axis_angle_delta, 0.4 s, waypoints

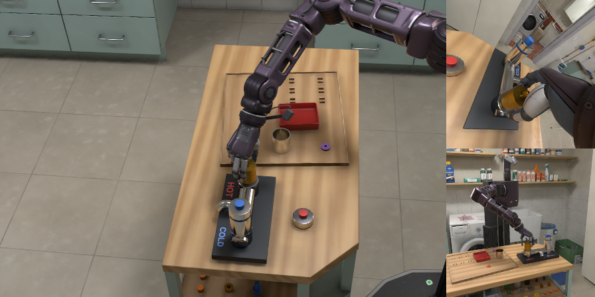R 499 -290 105, 0 -1 -100, 78 63 -1, 51, tips 12 8 104, 20 71 106, 5 71 106, -8 34 55, -18 33 49. Base. Camera 886 755 1319, -21 -67 -72, -93 35 -6

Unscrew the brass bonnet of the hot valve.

position: -0.1 0.0 0.1; rotation: 0.02 0.00 -1.00 24.4; gripper: 5.1; thumb: 0.0 -0.1 0.0; index: 0.0 0.1 0.0; middle: 0.0 0.0 0.0; ring: 0.0 -0.1 0.0; little: 0.0 0.0 0.0
base: 0.0 0.0 0.0
